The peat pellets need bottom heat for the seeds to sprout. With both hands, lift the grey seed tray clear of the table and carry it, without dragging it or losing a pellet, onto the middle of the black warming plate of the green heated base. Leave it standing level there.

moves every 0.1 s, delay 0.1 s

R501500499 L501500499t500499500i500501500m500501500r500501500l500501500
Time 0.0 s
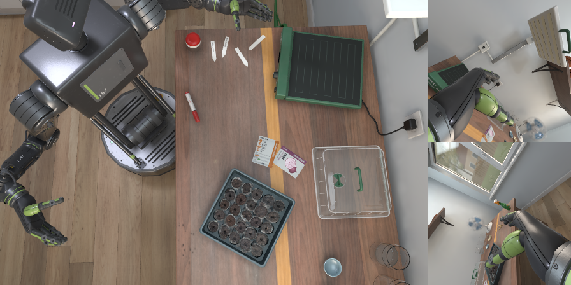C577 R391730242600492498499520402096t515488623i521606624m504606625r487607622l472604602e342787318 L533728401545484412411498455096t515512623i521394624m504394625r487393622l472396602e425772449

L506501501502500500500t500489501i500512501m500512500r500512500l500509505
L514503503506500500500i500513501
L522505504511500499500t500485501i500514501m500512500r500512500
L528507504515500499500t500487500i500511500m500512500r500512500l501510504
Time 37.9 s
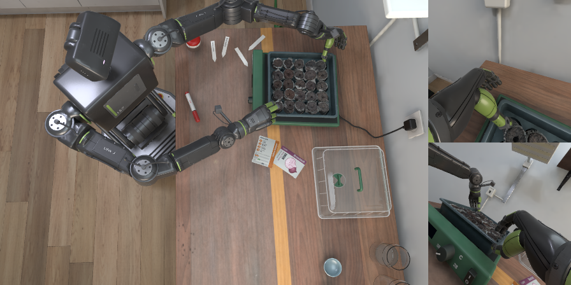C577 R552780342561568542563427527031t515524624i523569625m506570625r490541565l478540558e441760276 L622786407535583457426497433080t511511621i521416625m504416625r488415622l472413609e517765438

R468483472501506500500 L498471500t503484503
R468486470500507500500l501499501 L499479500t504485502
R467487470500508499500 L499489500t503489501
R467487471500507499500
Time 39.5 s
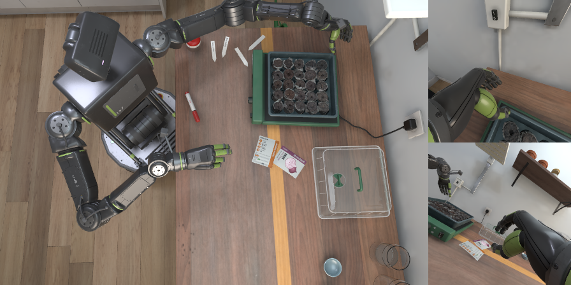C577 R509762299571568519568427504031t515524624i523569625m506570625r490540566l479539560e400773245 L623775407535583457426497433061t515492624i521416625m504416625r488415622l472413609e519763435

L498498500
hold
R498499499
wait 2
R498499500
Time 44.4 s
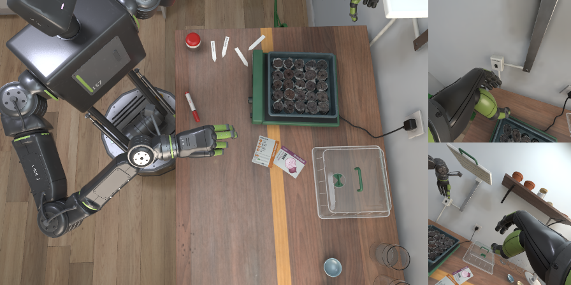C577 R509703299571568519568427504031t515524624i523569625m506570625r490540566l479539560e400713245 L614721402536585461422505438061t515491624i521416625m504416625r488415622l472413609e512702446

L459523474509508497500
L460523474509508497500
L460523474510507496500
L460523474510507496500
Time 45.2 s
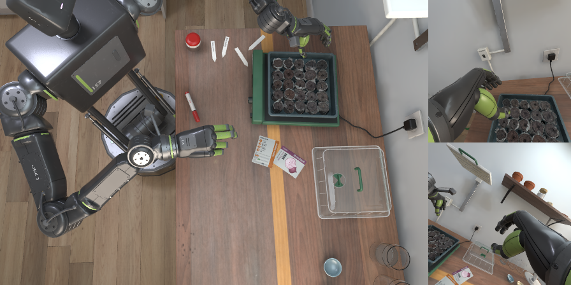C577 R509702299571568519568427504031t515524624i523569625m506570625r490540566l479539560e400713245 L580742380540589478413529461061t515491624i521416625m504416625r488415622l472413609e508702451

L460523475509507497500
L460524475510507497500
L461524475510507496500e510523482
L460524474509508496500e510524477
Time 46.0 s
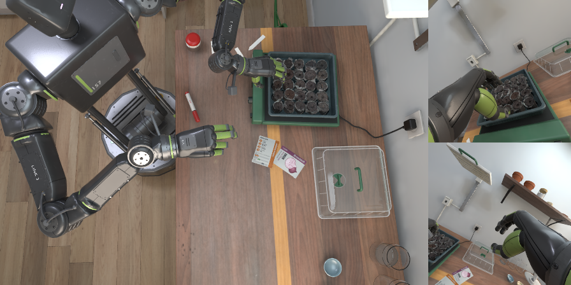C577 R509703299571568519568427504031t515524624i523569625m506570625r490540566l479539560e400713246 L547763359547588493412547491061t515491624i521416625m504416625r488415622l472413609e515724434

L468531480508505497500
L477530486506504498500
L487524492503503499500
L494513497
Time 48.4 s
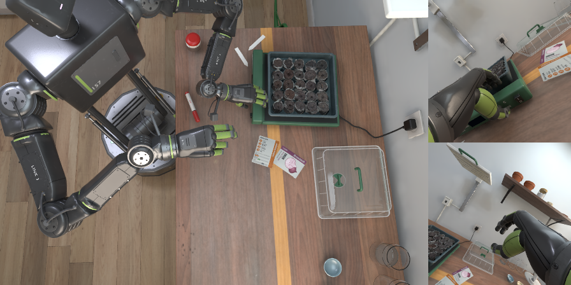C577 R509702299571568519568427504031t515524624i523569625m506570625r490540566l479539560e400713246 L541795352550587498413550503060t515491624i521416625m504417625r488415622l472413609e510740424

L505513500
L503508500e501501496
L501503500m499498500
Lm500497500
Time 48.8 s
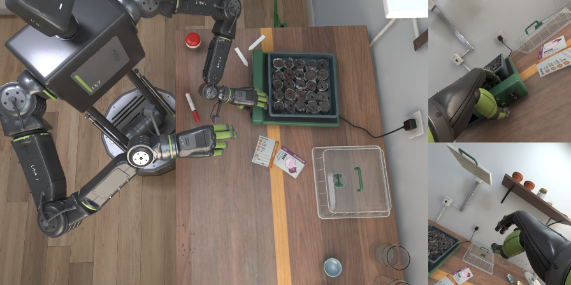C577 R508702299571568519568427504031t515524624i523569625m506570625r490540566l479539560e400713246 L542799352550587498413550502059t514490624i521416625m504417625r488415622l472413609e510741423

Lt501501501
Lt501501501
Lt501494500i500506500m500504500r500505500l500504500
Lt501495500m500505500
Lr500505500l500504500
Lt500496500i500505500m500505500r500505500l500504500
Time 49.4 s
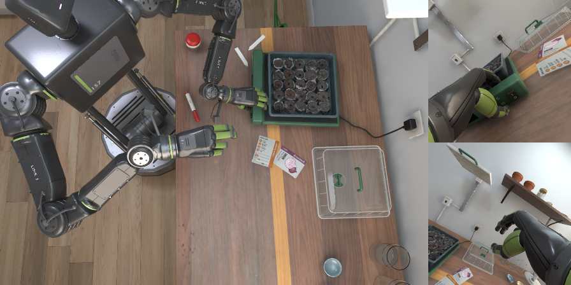C577 R509702299571568519568427504031t515524624i523569625m506570625r490540566l479539560e400713246 L543800352550587498413550502051t515486624i521420625m504419625r488419622l472417610e510741423

Lt500501500i500505500m500505500r500505500l500504500
Lm500505500r500505500l500499500
L499499500i500499500m500505500r499500500
Lt500493500i500502500m500501500r500501500l501500500
Lt501477496i499510498m500504498r500503499l500501500
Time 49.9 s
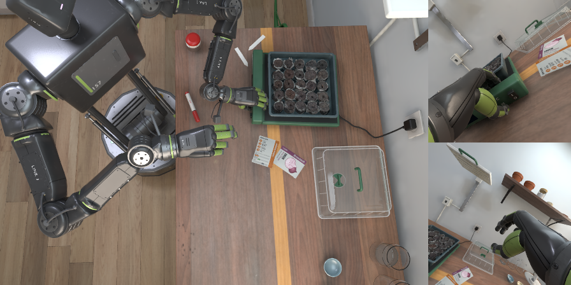C577 R509702299571568519568427504031t515524624i523569625m506570625r490540566l479539560e400713246 L543800352550587498413550503045t515485624i521424625m504425625r487423622l473418609e510741423

Lt503463490i499519496m500508497r500505499
Lt504460487i499521495m500511497r500506499l500502500
L499498500500499499500t504461487i500522495m500513497
Lt504461487i500523495r501507499l500503500
hold
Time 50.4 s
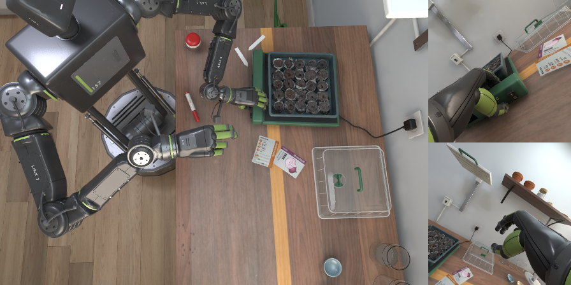C577 R509702299571568519568427504031t515524624i523569625m506570625r490540566l479539560e400713246 L543800352549587499413549502041t515482624i521426625m504426625r487424622l473418609e510741423

L500499500i499522494
hold
L503499500500499498500
L510499499500497498500
L521499501500495498500t504459486i499520495l500503500
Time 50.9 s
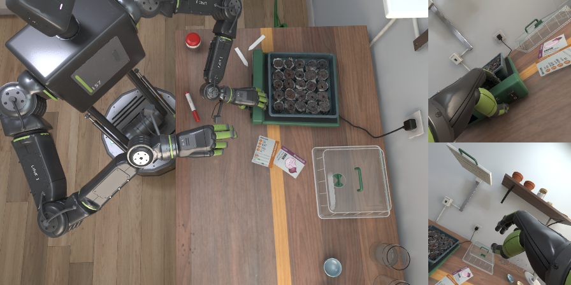C577 R508702299571568519568427504031t515524624i523569625m506570625r490540566l479539560e400713246 L543800352549587499413549502041t515483624i521428625m504427625r488425622l473419609e511741422

L535499504500494498500
L542500513500495497500r500505499l500502500
L541501526500498496500l500502500
L536500538500502496500e503478526
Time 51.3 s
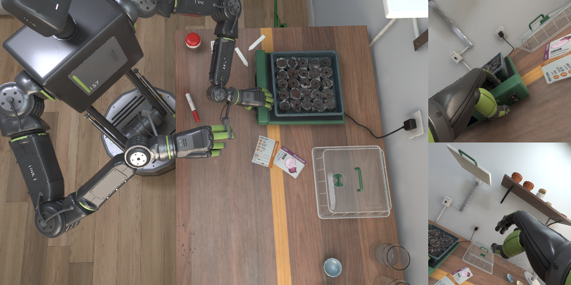C577 R508702298571567519568427504031t515524624i523569625m506570625r490540566l479539560e400713246 L552799352547588500412547498041t516487624i521432625m504431624r488429621l473422609e512738424

L533500546501504496500
L530500550501505496500t499455485m500506498r500503500l500502500
L528500550501505496500
L526500546502504497500
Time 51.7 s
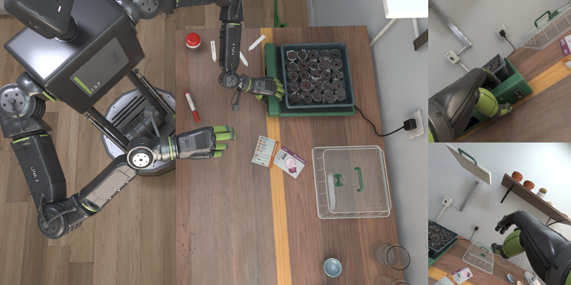C577 R509702298571568519568427504031t515524624i523569625m506570625r490540566l479539560e401713246 L562799365548588494412548506040t525486624i521431625m504431624r488430621l473424609e511727437

L524500540502502497500r500504499l500502500
L521499532501500496500
L519499526
L515499521
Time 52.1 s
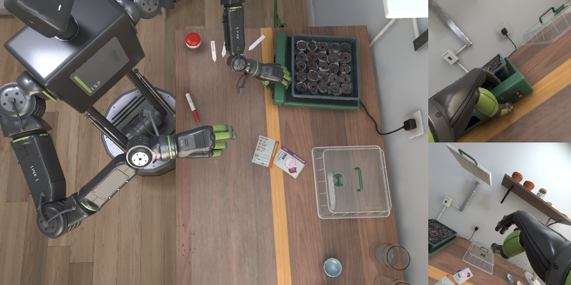C577 R508702298571568519568427504031t515524624i523569625m506570625r490540566l479539560e400713246 L568800376547588492413548512040t525486624i521431625m504431624r488430621l473425609e510722442

L511499517
hold
hold
hold
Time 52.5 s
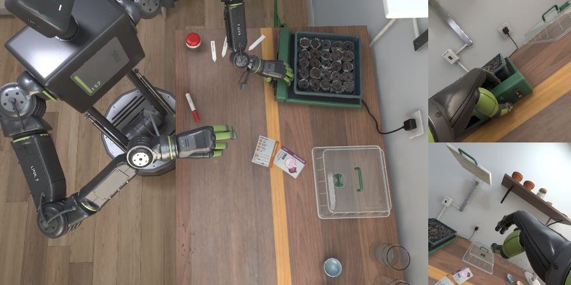C577 R508702298571568519568427504031t515524624i523569625m506570625r490540566l479539560e400713246 L569800378547588492413548512040t525485624i521430625m504430624r488430621l473425609e510721443

hold
L506499509
hold
hold
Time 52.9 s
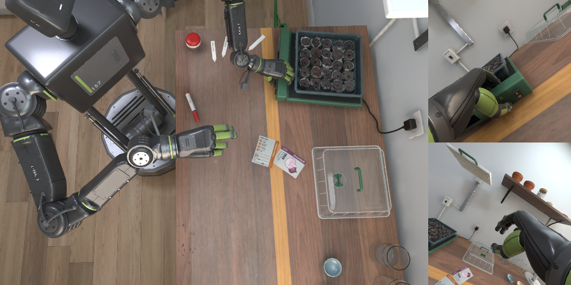C577 R508702298571568519568427504031t515524624i523569625m506570625r490540566l479539560e400713246 L570800379547588492413548512040t524485624i521430625m504430624r488429621l472424609e510721443

R500499501 L499499501t497475495i500510498m500504499r500503499l500502500
L495499496t500498500i500501500m500501500r500501500l500501500
L495499495t501502500i500499500m500498500r500499500l500498500
L495499496t501504500i500497500m500497500r500497500l501497500
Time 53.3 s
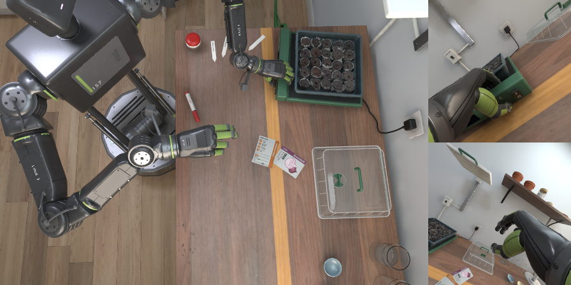C577 R509703299571568519568427504031t515524624i523569625m506570625r490540566l479539560e400713246 L570800379549587494413549510044t524487624i521428625m504428625r487428622l472422609e510722443

L495499496t499507500i500491500m500491500r500490499l500492500
L495497496500500499500t494507500i500489500m500489500r501488499l501493500
L496493498t491506500i500490500
R499499501 L498487501t490503500i500496500m500496500r500497500
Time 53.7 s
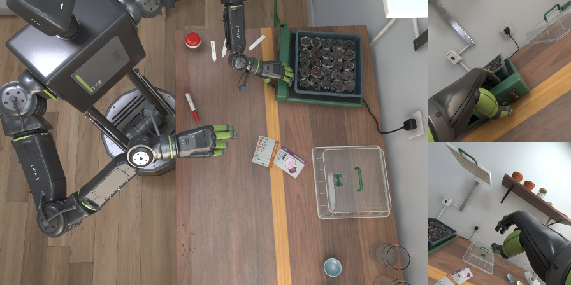C577 R508702298571568519568427504031t515524624i523569625m506570625r490540566l479539560e400713245 L568799377549587494414550510061t519493624i521417626m504417625r488416621l472414609e510722442

R500499502 L495481502t495498500i501500500
L490475502t499496500i500502500l500501500
R498499500 L483470502
L476468502
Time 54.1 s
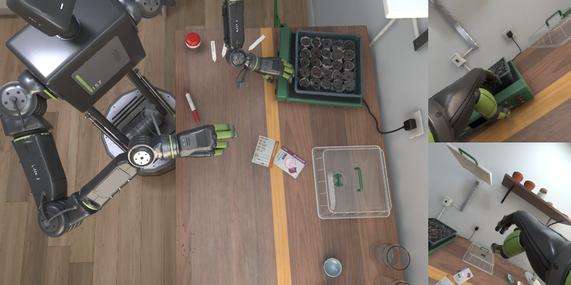C577 R509702299571568519568427504031t515524624i523569625m506570625r490540566l479539560e400713246 L564789378550587494414550510058t515490624i521417626m504417625r487416621l473415609e509716446

L471469502
L471471502
L476477502
L483484502
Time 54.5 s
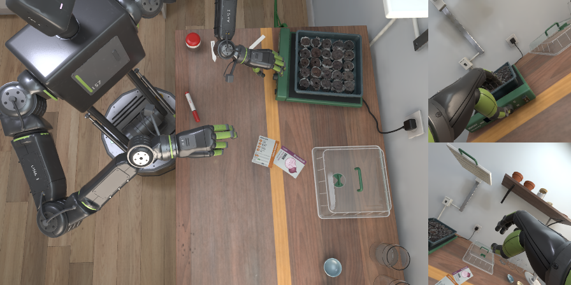C577 R509702299571568519568427504031t515524624i523569625m506570625r490540566l479539560e400713245 L553777379550587494414550510058t515490624i521417626m504417625r487416621l473415609e507709451

L490491501
hold
hold
hold
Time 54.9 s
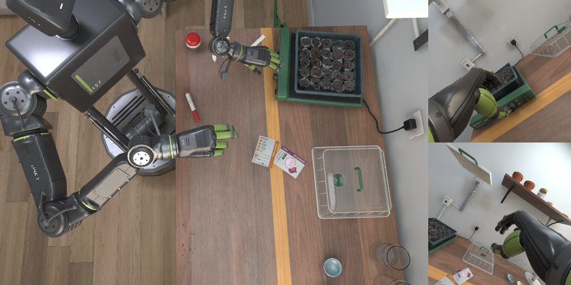C577 R509703299571568519568427504031t515524624i523569625m506570625r490540566l479539560e400713246 L551775379550587494414550510058t515490624i521417626m504417625r487416621l473415609e507708452

hold
hold
hold
hold
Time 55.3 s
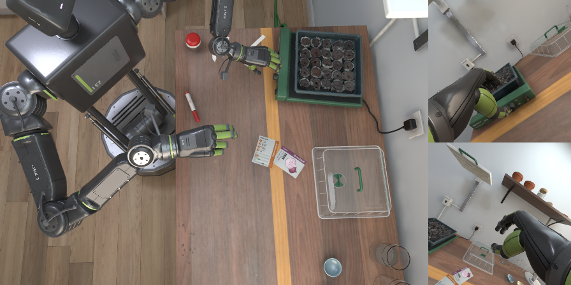C577 R509702299571568519568427504031t515524624i523569625m506570625r490540566l479539560e400713246 L551775379550587494414550510058t515490624i521417626m504417625r487416621l473415609e507708452

hold
hold
hold
hold
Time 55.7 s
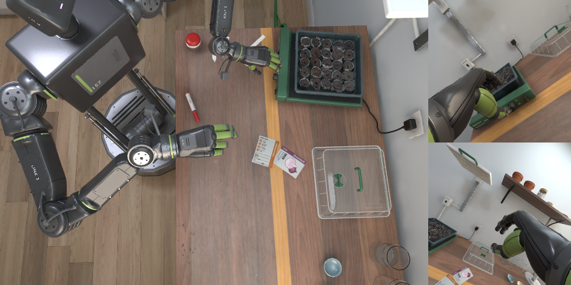C577 R509702299571568519568427504031t515524624i523569625m506570625r490540566l479539560e400713246 L551775379550587494414550510058t515490624i521417626m504417625r487416621l473415609e507708452

done
